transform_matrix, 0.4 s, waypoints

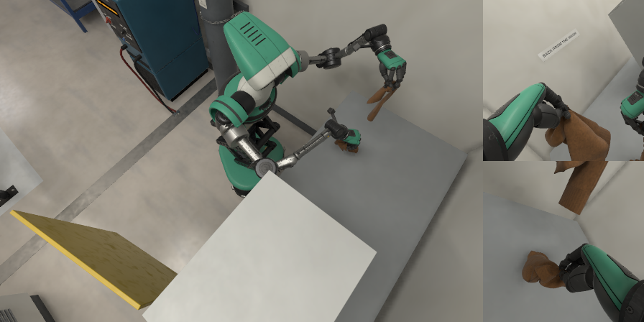R 541 111 959, 6 7 -100, 68 72 10, 0, tips 14 49 120, 22 58 127, 2 54 125, -13 49 121, -28 50 109. L 538 270 1209, 49 -28 -82, -71 41 -57, 0, tips 11 -60 116, 20 -40 119, 3 -65 129, -12 -50 122, -27 -52 109. Base. Camera 539 -602 1993, -30 28 -91, 76 65 -5
right matrix: -0.726 0.685 0.062 0.541 0.688 0.723 0.072 0.111 0.005 0.095 -0.995 0.959; gripper: 0.000; thumb: 0.014 0.049 0.120; index: 0.022 0.058 0.127; middle: 0.002 0.054 0.125; ring: -0.013 0.049 0.121; little: -0.028 0.050 0.109
left matrix: -0.497 -0.713 0.494 0.538 -0.868 0.411 -0.280 0.270 -0.003 -0.568 -0.823 1.209; gripper: 0.000; thumb: 0.011 -0.060 0.116; index: 0.020 -0.040 0.119; middle: 0.003 -0.065 0.129; ring: -0.012 -0.050 0.122; little: -0.027 -0.052 0.109
base: 0.000 0.000 0.000

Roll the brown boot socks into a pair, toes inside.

right matrix: -0.608 0.787 0.105 0.534 0.794 0.603 0.080 0.061 -0.001 0.132 -0.991 1.046; thumb: 0.021 0.079 0.101; index: 0.019 0.029 0.113; middle: 0.005 0.041 0.119; little: -0.027 0.049 0.109
left matrix: -0.723 -0.614 0.316 0.534 -0.691 0.642 -0.332 0.260 0.001 -0.458 -0.889 1.192; thumb: 0.020 -0.079 0.102; index: 0.019 -0.032 0.114; middle: 0.005 -0.043 0.118; ring: -0.012 -0.049 0.122
